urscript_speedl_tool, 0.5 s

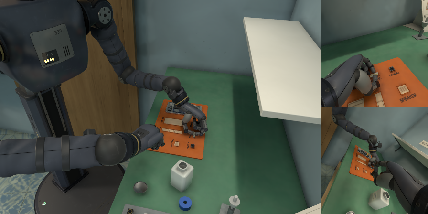R -23 551 506, 25 94 25, 48 -34 81, 0, tips 33 78 95, 29 109 122, 6 40 64, -10 38 59, -22 38 54. L 144 666 678, -3 88 -47, -98 6 18, 0, tips 18 -34 106, 19 -55 108, 7 -43 69, -10 -41 61, -22 -40 55. Camera 670, 1 61 79, 100 -1 0

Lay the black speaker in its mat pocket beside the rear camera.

speedl(in_tool([0.000, 0.000, 0.000, 0.00, 0.00, 0.00]), a=5) # right
rq_move(255) # right
set_thumb([0.000, 0.000, 0.000]) # right
set_index([0.000, 0.000, 0.000]) # right
set_middle([0.000, 0.000, 0.000]) # right
set_ring([0.000, 0.000, 0.000]) # right
set_little([0.000, 0.000, 0.000]) # right
speedl(in_tool([0.004, -0.001, -0.008, 0.00, 0.00, 0.00]), a=5) # left
rq_move(227) # left
set_thumb([0.000, 0.008, -0.001]) # left
set_index([-0.002, -0.016, 0.000]) # left
set_middle([0.000, 0.000, 0.004]) # left
set_ring([0.000, 0.000, 0.004]) # left
set_little([-0.001, 0.000, 0.004]) # left
